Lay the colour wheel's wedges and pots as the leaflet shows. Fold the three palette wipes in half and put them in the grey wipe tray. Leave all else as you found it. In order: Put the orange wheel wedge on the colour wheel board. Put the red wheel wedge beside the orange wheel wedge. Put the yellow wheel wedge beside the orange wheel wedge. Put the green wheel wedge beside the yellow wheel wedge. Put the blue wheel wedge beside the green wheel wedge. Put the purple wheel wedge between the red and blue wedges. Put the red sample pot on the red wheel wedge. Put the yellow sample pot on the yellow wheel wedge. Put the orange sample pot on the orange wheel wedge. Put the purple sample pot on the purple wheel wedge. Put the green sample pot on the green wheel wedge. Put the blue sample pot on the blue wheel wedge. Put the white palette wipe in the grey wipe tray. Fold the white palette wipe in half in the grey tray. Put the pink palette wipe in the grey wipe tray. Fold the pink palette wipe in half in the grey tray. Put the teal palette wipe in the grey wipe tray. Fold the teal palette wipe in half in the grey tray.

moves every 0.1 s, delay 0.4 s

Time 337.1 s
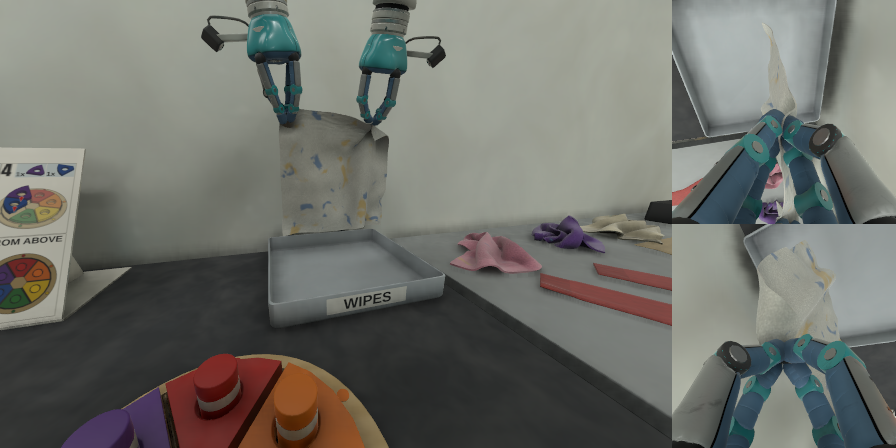C516 R513481372490594533420512441001t500494623i506500622m500509621r489500623e562449299 L473482360508597523413495549000t500504624i508500628m500491626r494500628e431449289

hold
hold
hold
hold
hold
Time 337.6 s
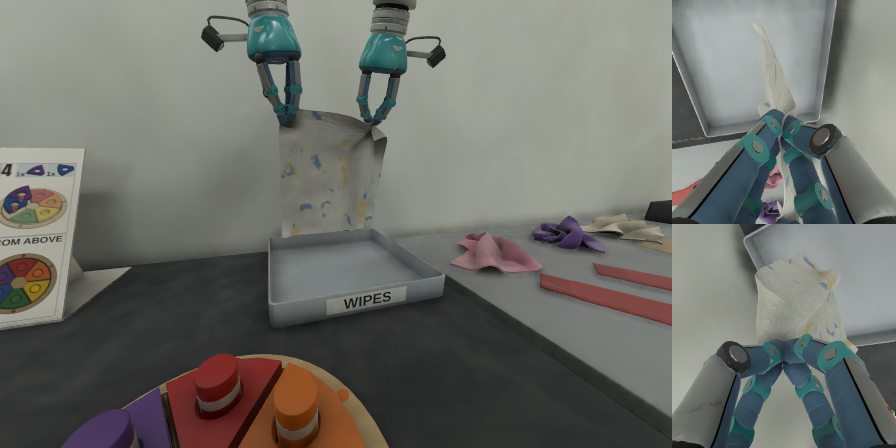C516 R513481372490594533420512441001t500494623i506500622m500509621r489500623e562449299 L473482360508597523413495549000t500504624i508500628m500491626r494500628e431449289

hold
hold
hold
hold
hold
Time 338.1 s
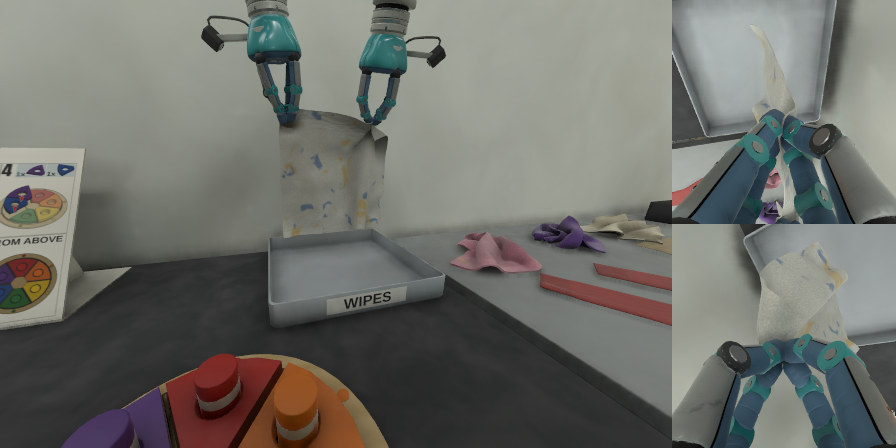C516 R513481372490594533420512441001t500494623i506500622m500509621r489500623e562449299 L473482360508597523413495549000t500504624i508500628m500491626r494500628e431449289

hold
hold
hold
hold
hold
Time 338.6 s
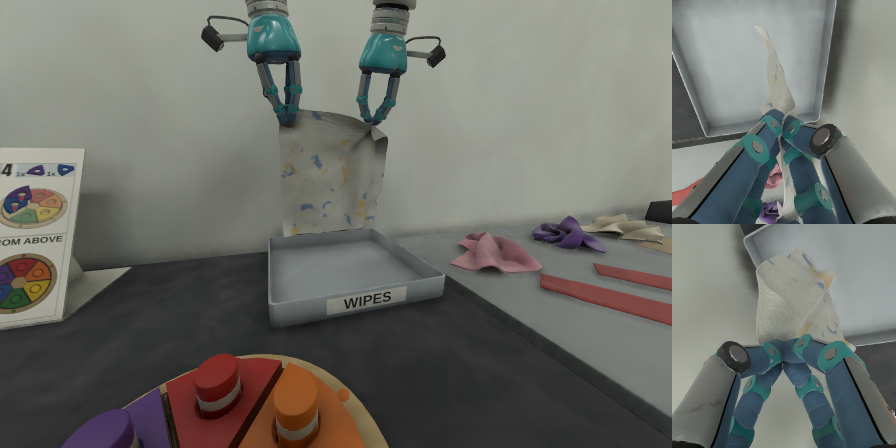C516 R513481372490594533420512441001t500494623i506500622m500509621r489500623e562449299 L473482360508597523413495549000t500504624i508500628m500491626r494500628e431449289

hold
hold
hold
hold
hold
